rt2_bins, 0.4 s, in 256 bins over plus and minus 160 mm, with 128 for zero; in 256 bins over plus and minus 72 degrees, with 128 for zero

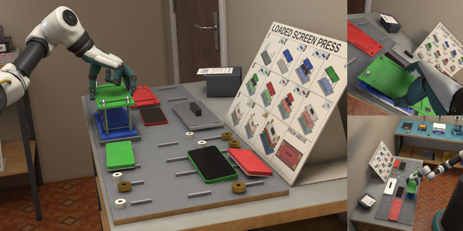R 424 -438 974, 2 1 -100, 64 -76 1, 84, tips 15 -3 125, 23 96 126, 6 96 125, -10 43 56, -22 42 51. Base. Camera -636 -1174 1327, 84 44 -32, 44 -89 -7

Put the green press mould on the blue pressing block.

0 128 128 122 128 128 128 71 128 128 128 128 128 128 128 128 128 128 128 128 128 128 128 128 128 128
